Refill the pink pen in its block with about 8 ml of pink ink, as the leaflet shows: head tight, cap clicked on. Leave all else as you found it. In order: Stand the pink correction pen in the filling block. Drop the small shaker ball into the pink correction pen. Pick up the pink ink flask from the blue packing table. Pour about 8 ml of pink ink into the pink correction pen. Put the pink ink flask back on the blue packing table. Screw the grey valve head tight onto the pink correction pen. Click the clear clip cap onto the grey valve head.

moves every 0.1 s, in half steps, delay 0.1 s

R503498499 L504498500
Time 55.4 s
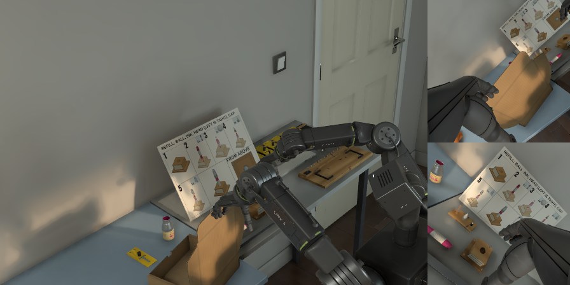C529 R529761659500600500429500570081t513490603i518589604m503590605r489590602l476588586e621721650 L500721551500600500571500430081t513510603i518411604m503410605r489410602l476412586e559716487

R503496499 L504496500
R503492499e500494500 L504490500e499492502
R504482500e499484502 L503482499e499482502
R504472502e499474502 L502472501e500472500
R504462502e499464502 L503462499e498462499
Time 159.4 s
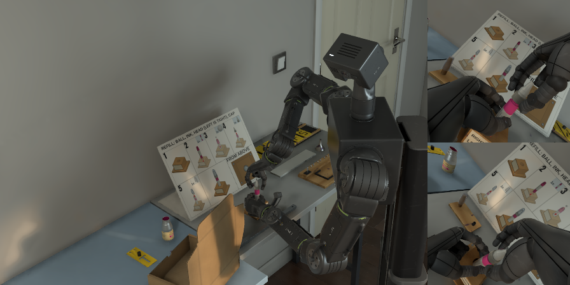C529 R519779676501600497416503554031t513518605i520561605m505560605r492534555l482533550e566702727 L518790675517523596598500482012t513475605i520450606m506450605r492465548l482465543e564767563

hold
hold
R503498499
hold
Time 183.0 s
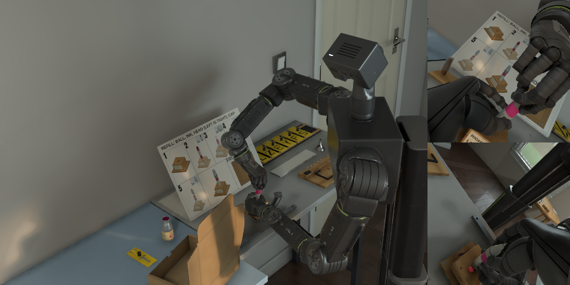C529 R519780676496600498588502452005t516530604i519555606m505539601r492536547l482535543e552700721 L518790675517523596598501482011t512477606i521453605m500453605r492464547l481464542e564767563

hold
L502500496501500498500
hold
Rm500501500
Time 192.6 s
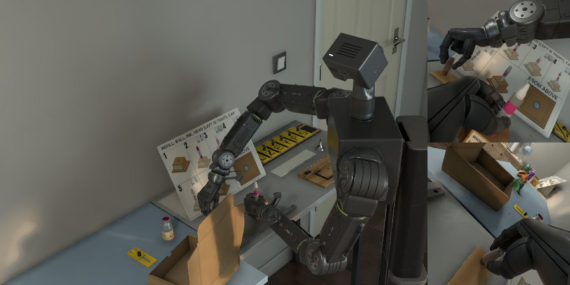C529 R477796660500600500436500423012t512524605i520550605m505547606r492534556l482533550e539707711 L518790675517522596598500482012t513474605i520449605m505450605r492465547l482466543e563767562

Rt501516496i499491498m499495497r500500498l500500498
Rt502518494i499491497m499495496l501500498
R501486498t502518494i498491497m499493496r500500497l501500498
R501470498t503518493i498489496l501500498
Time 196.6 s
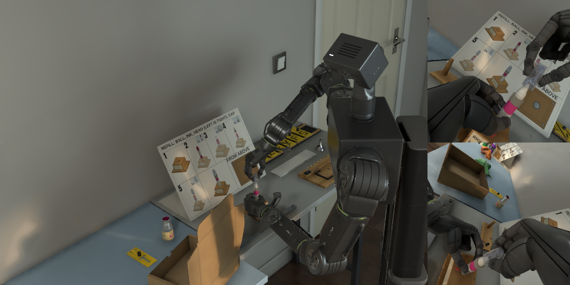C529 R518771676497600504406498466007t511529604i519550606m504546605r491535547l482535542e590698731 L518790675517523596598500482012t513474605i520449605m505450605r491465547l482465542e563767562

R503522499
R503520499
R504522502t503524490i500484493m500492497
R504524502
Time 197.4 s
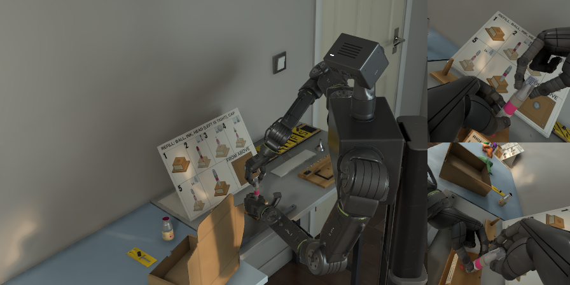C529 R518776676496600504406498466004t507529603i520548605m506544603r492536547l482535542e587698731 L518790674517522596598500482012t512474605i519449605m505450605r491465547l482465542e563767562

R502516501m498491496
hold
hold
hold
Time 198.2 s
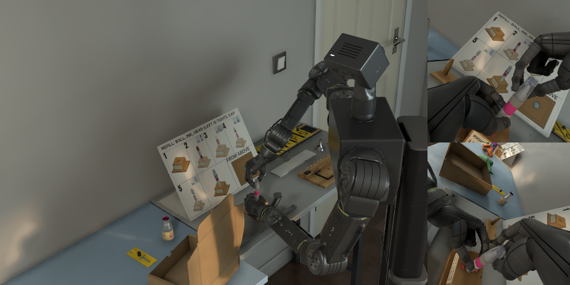C529 R518777676496600504406498466001t507532602i522549605m503542603r492536547l482535542e586698731 L518790674517522596598500482012t512474605i519450605m505450605r491465547l482465542e563767562

Ri495483493m501496498
hold
hold
Rt508518493i494482492
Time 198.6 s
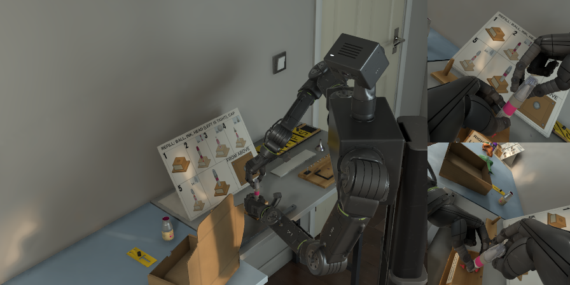C529 R518777676496600504406498466000t508533602i523549606m504540602r492536547l482535542e586698731 L518790674517522596598500482012t512474605i519450605m505450605r491465547l482465542e563767562

hold
Ri494481491m500497499
Rt508520492i495479490m500496498
Lt502480493i499507498r500499500
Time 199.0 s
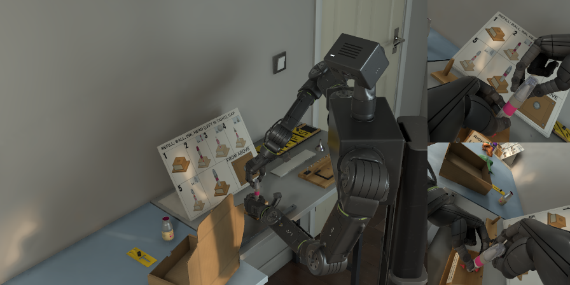C529 R518777676496600504406498466000t508533602i520549606m504540602r492536547l482535542e586698731 L518790674517523596598500482012t513474605i519450605m505451604r491465547l482465542e563767562

hold
hold
hold
hold
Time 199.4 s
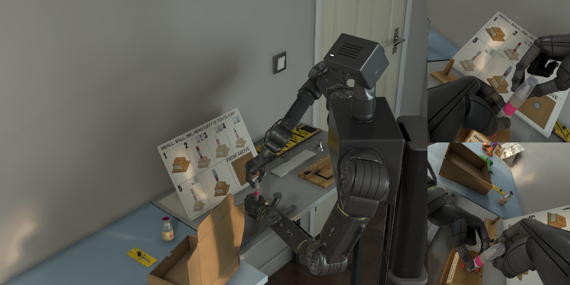C529 R518777676496600504406498466000t508534602i519549606m505539602r492536547l482535542e586698731 L518790674517523596598500482012t512474605i519450605m505451604r491464547l482465542e563767562

R504500497m500498499
R504496497
R502490496
R503488495
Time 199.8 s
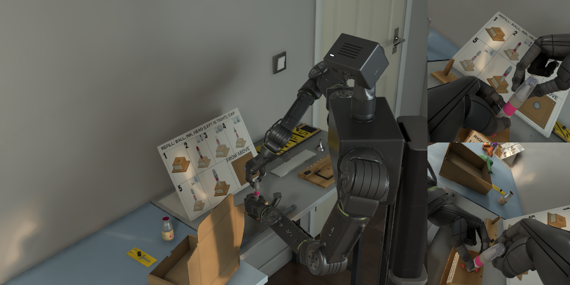C529 R518777676497600504406498466000t508533602i519549606m505540602r492536547l482535542e587698731 L518790674517522596598500482012t512475605i519450605m505451604r491464547l482465542e563767562

hold
R503490495
Rt507519492i497478490m500497499 L502500501
hold
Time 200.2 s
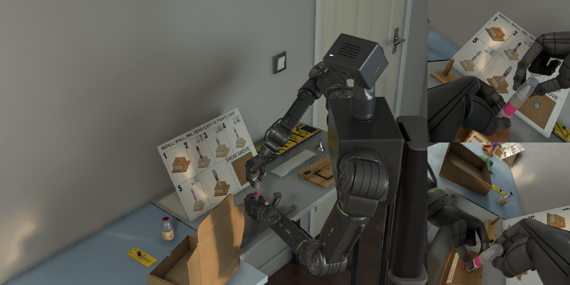C529 R518776676497600504406498466000t509533602i519549606m505540602r492536547l482535542e587698731 L518790674517522596598500482012t512475605i519450605m505451604r491464547l482465542e563767561

hold
Rt506521491i495478489m500498499
hold
hold
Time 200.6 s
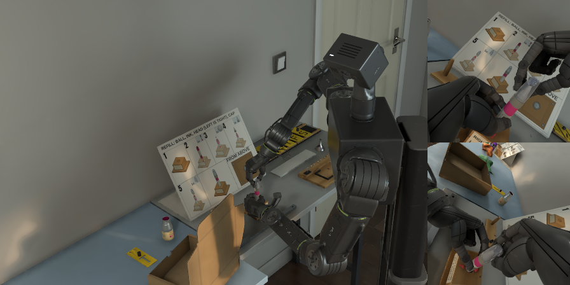C529 R518776676497600504406498466000t509533603i521548606m505539603r492536547l482535542e587698731 L518790674517522596598500482012t513475605i519451605m505451604r491464547l482465542e563767561

hold
hold
hold
Rt507521491i494477489m499498500
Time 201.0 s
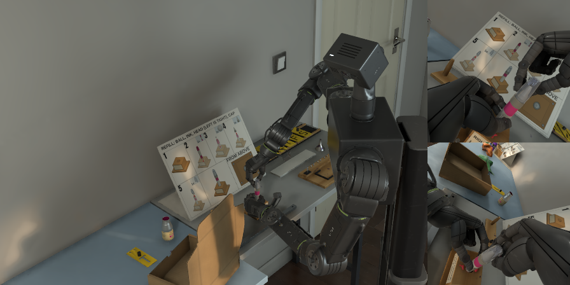C529 R518776676497600504406498466000t508533603i521547606m505539603r492536547l482535542e587698731 L518790674517522596598500482012t513476605i519451604m505452604r491464547l482465542e563767561

hold
hold
R502496496m500497499
hold
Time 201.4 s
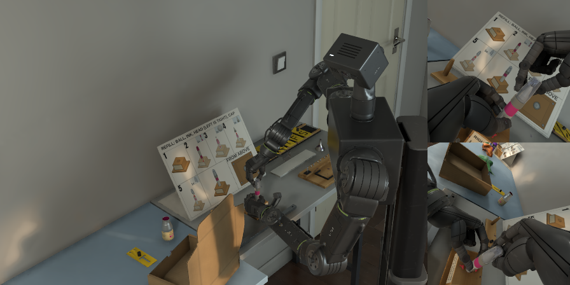C529 R518776676497600504406498466000t507533603i520547606m504539604r492536547l482535542e587698731 L518790674517522596598500482012t513476605i519451604m505452604r491464547l482465542e563767561

hold
Rt509523490m500497498
hold
Rt508522491i496479490m499491494
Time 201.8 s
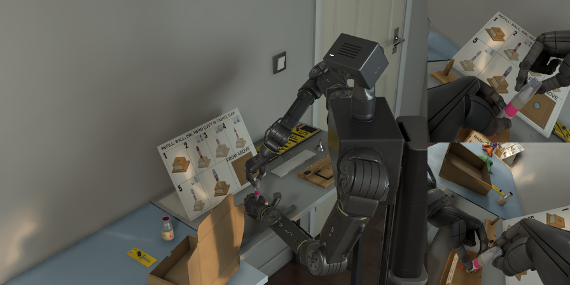C529 R518776676497600504406498466000t509534603i519545606m505539604r492536547l482535542e587698731 L518790674517522596598500482012t513476605i519452604m505452604r491464547l482465542e563767561

hold
hold
Rt506526487i496481491
Rt506527487m499491494
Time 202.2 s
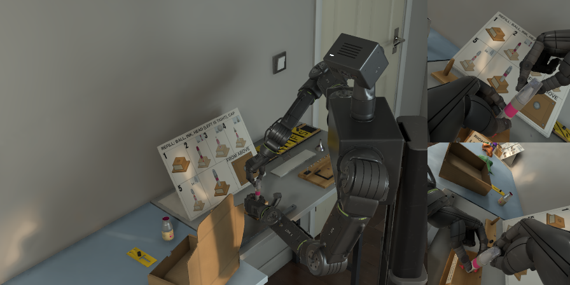C529 R518776676497600504406498466000t510532604i519544606m505538603r492536547l482535542e587698731 L518790674517522596598500482012t512476605i519452604m505452604r491464547l482465542e563767561

hold
hold
hold
hold
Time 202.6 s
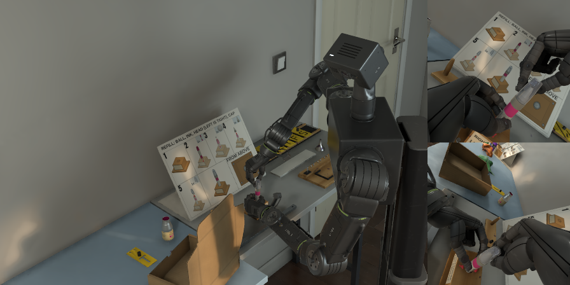C529 R518776676497600504406498466000t510533604i520545606m504538604r492536547l482535542e587698731 L518790674517522596598500482012t512476605i519452604m505452604r491464547l482465542e563767561

hold
hold
hold
hold
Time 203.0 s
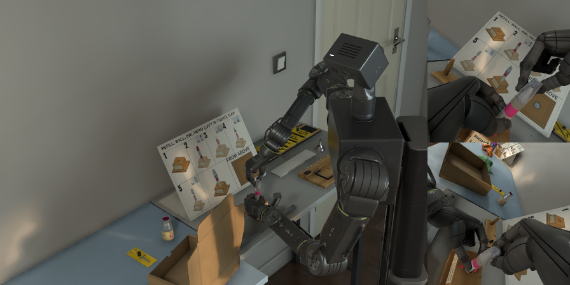C529 R518776676497600504406498466000t510533604i520545606m504538604r492536547l482535542e587698731 L518790674517522596598500482012t512476605i519452604m505452604r491464547l482465542e563767561

hold
hold
hold
hold
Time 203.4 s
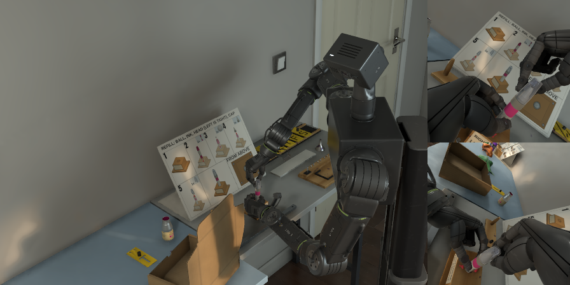C529 R518776676497600504406498466000t510533604i520545606m504538604r492536547l482535542e587698731 L518790674517522596598500482012t512476605i519452604m505452604r491464547l482465542e563767561

hold
Rt503515495i498489496m500495497
Rt500501500i500499500m500499500
Rt500499500i499501500m500501500
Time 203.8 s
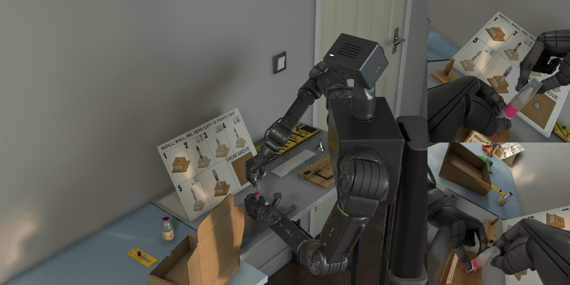C529 R518776676497600504406498466000t509532604i521546607m504539604r492536547l482535542e587698731 L518790674517522596598500482012t512476605i519452604m505452604r491464547l482465542e563767561

Rt500499500i499501500m500502500
R502498496t501499499i500502499m500502499
Rt502499500i500503500m500503500
Rt504494500i501511499m500510501r500500501l500499501
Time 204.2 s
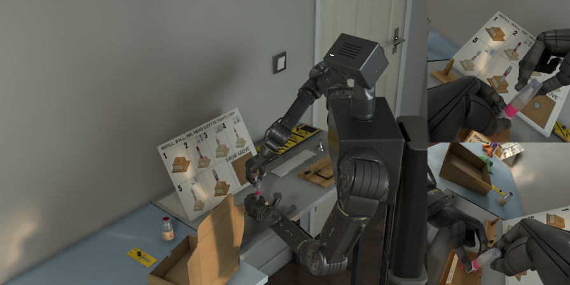C529 R518776676497600504406498466003t507528604i519546607m504541604r492536547l482535542e587698731 L518790674517522596598500482012t512476605i519452604m505452604r491464547l482465542e563767561

Rt506487500i500517498m500516501r500499503l500498504
Rt507480499i500518498m501520501 Li499506498m499508498
Rt507475498i500517499m501520501r500498505l500500504
Rt502481499i500515500m501519500r500500503l501500503
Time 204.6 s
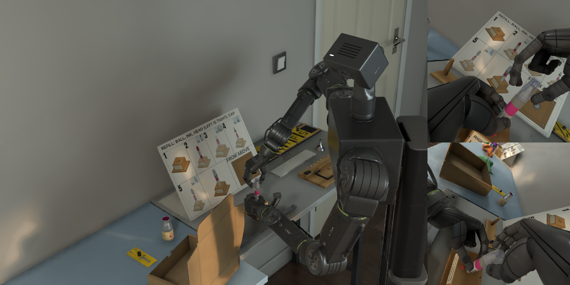C529 R518776676497600504406498466036t513513604i520563605m504560605r492535550l481533546e587698731 L518790674517522596598500482011t512474605i519450605m505451605r491464547l482465542e563767562

Rt499493500r500500503l501500503
Rt498501501r500500502l501499502
Rm500502500l500500501
Rr500500501l500500501
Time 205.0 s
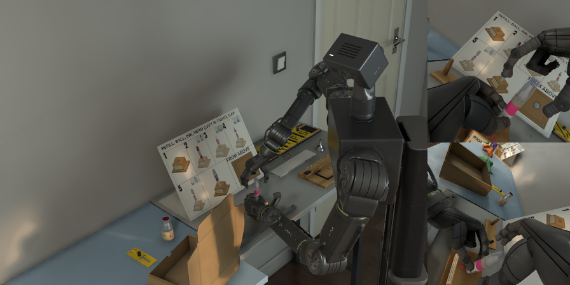C529 R518776676497600504406498466061t513502604i520575605m505575605r492534554l482533549e587698731 L518790674517522596598500482010t512474605i519450605m504451605r491464547l482465542e563767562

Rr500500501
R504498497
R504498495
hold
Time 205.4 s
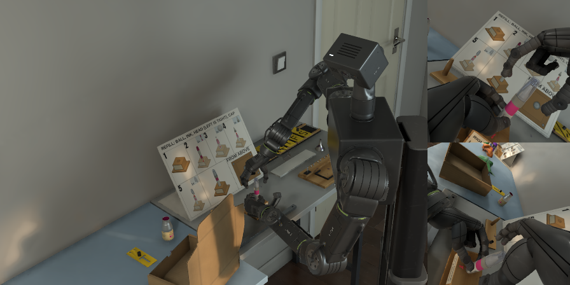C529 R518776676497600504406498466061t513502604i520576605m505576605r492534555l482533550e587698731 L518790674517523596598500482010t512474605i519450605m504451605r491464547l482465542e563767562

R504498495
R504488495500496500500
R504466497498488499500
R504444500498480499500
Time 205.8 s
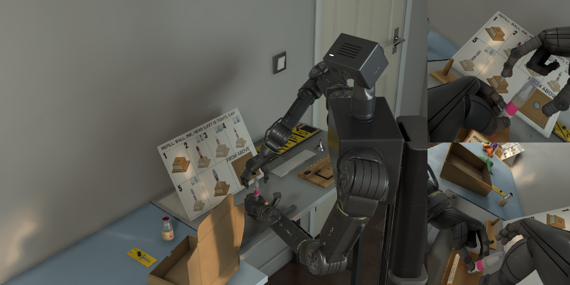C529 R518775675497600504406498465061t513502604i520576605m505576605r492534555l482533550e588698731 L518790674517522596598500482010t512474605i519450605m504451605r491464547l482465542e563767562

R507428503497476496500
R516426518497474496500
R531432541497476496500
R545438563497478496500
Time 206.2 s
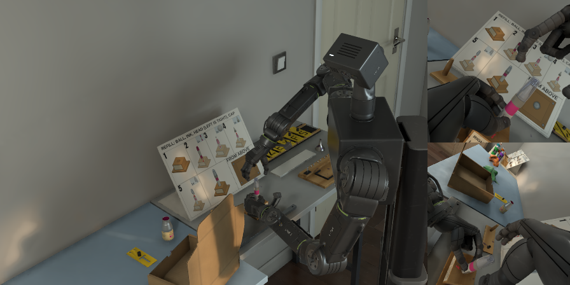C529 R519764677498600502412500453061t513503604i520576605m505576605r492534555l482533550e599697730 L518790674517522596598500482010t512474605i519450605m504451606r491464547l482465542e563767562

R556444577496480498500
R553454571496482498500
R535470547
hold
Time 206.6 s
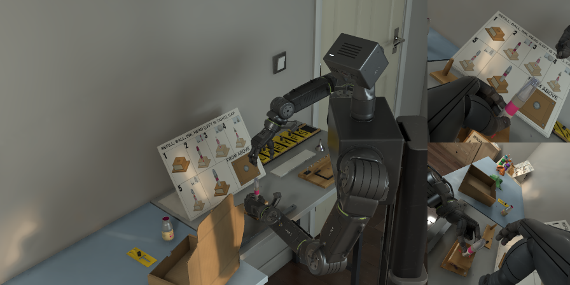C529 R527756688499600500417499444061t513503604i520576605m505576605r492534555l482533550e615697727 L518790674517523596598500482010t512473605i519450605m504451606r491464547l482465542e563767562

hold
R504498502
hold
hold
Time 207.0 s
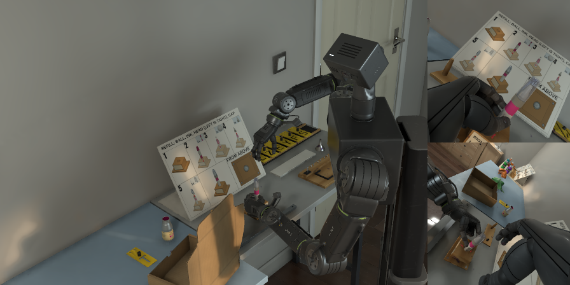C529 R528755690500600500418500443061t513503604i520576605m505576605r492534555l482533550e616697726 L518790674517522596598500482010t512473605i519450605m504451606r491464547l482465542e563767562

hold
hold
hold
R501500498
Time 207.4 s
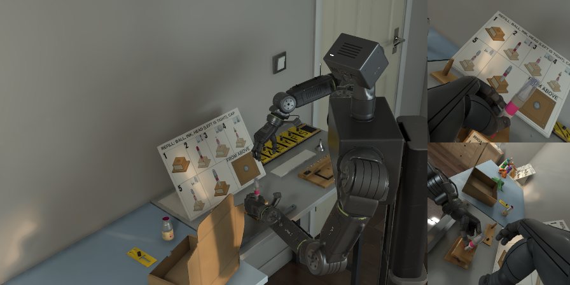C529 R529755690500600500418500443061t513503604i520576605m505576605r492534555l482533550e616697726 L518790674517523596598500482010t512473605i519450605m504451606r491464547l482465542e563767562

hold
hold
R503500499
Lt502483494i499507497m500507496r500500501l500500501
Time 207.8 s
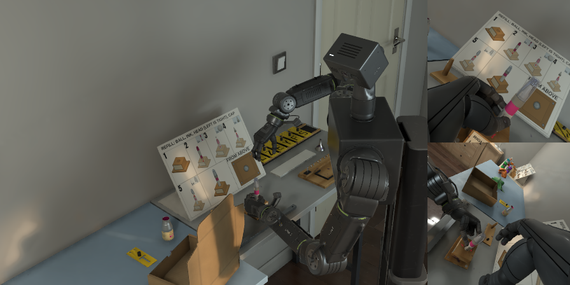C529 R528755691500600500418500443061t513503604i520576605m505576605r492534555l482533550e616697726 L518790674517523596598500482010t512473605i519450605m504451606r491464547l482465542e563767562

Lt501496498i500496500m501495499r500502502l501501503
Lt500514500i501484501m501485500r500503505l501502506
R501498498 Lt500522500i501480500m501481500r500502507l500501504
Lt500522500i500482499m500480500
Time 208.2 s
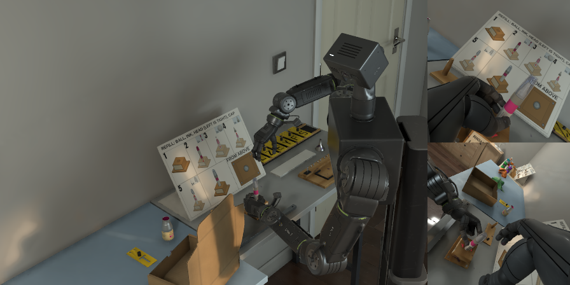C529 R529755691500600500418500443061t513503604i520576605m505576605r492534555l482533550e616697726 L518790675517523596598500482026t513479604i520440606m505442605r492466551l482467547e563767562

Lt500511500i500491499m500488500l500500501
Ll500500501
Lm500499500r500500501l500500501
Ll500500501
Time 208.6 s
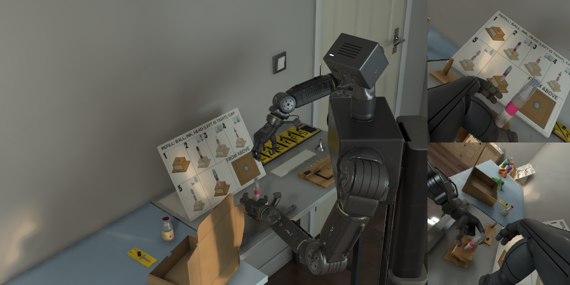C529 R528755691500600500418500443061t513503604i520576605m505576605r492534555l482533550e616697726 L518790675517522596598500482056t513495605i520427605m505426605r492466555l482467548e563767562

hold
L501496498l501500501
hold
L499496488
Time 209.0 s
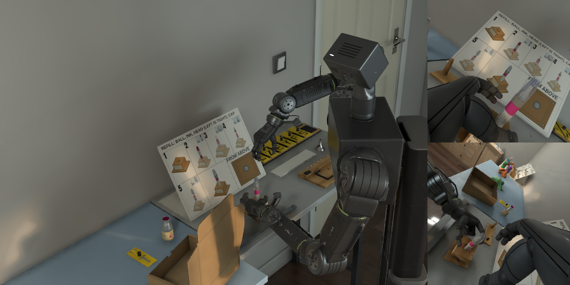C529 R528755691500600500418500443061t513503604i520576605m505576605r492534555l482533550e616697726 L518790675517522596598500482056t513495605i520427605m505426605r492467555l482467549e563767562

L497494470497498501500l500501501
L494488446495496502500
L495482425488494501500e453490412
L500474410483492503500e443482396
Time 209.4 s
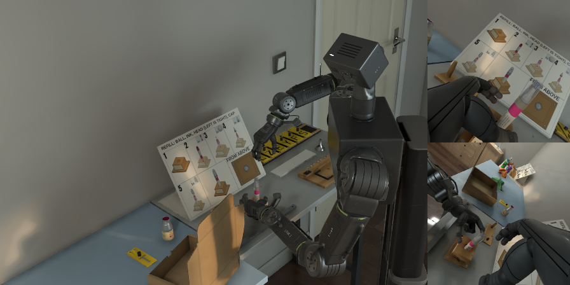C529 R528755691500600500418500443061t513503604i520576605m505576605r492534555l482533550e616696726 L517789670516524596599500484056t513495605i520427605m505426605r492467555l482467550e560767554

L507466400477490502500
L514462394471488504500
L518458391468486503500
L518464405470488503500e468468417
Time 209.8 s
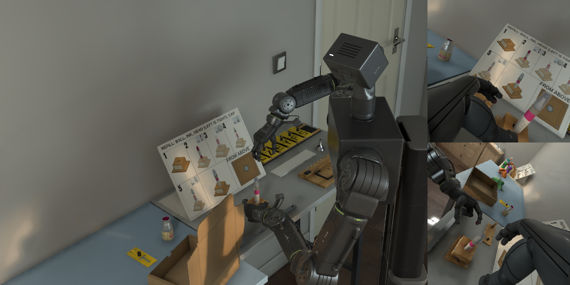C529 R528755691500600500418500443061t513503604i520576605m505576605r492534555l482533550e616696726 L517784654509537593599500490056t513495605i520427605m505426605r492467555l482468551e551763536

L515476436
hold
hold
hold
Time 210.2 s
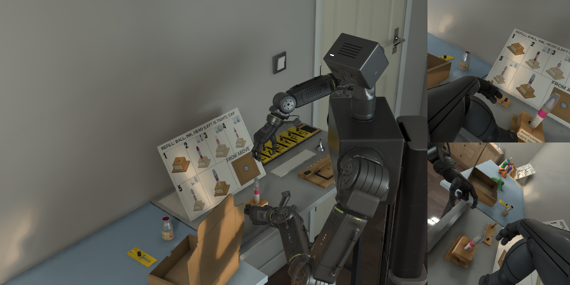C529 R528755691500600500418500443061t513503604i520576605m505576605r492534555l482533550e616696726 L519781644505547588600500494056t513495605i520427605m505426605r492467555l482468551e549760530

hold
L502498496
hold
hold
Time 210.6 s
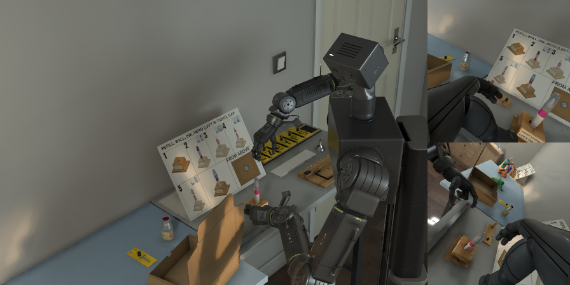C529 R528755691500600500418500443061t513503604i520576605m505576605r492534555l482533550e616696726 L519781644505547588600500494056t513495605i520427605m505426605r492467555l482468551e549760529

hold
hold
hold
hold
